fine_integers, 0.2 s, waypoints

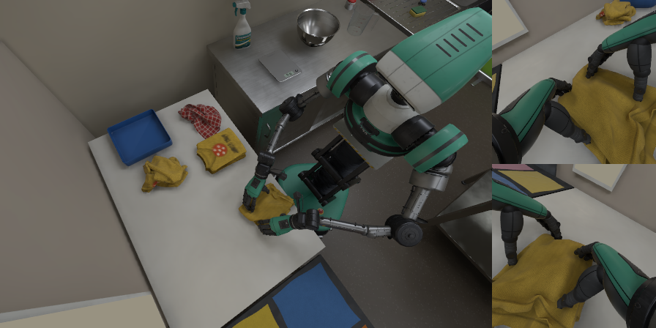R 552 -47 845, -7 31 -95, 97 24 0, 96, tips 16 -12 123, 21 105 124, 4 106 125, -12 106 122, -28 104 102. L 554 53 842, -7 -32 -94, -97 25 -1, 96, tips 15 12 123, 21 -106 124, 4 -106 125, -12 -107 121, -28 -103 103. Base. Camera 830 161 1916, -28 -34 -90, -83 55 5
55243,-4741,84520,-17685,-22617,-2976,9600,1557,-1245,12254,2117,10543,12432,390,10575,12514,-1228,10602,12154,-2835,10411,10240,55408,5344,84194,17559,-22648,3056,9600,1547,1182,12292,2110,-10637,12382,399,-10637,12513,-1249,-10651,12128,-2759,-10295,10301,0,0,0

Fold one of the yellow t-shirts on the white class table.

54826,-4809,84227,-17664,-22540,-2863,9600,1543,-1253,12250,2110,10559,12441,387,10475,12540,-1318,10396,12213,-2831,10405,10236,55101,5426,83959,17550,-22568,2945,9600,1533,1191,12288,2114,-10618,12389,424,-10502,12552,-1242,-10639,12236,-2773,-10424,10220,-9,-1,0
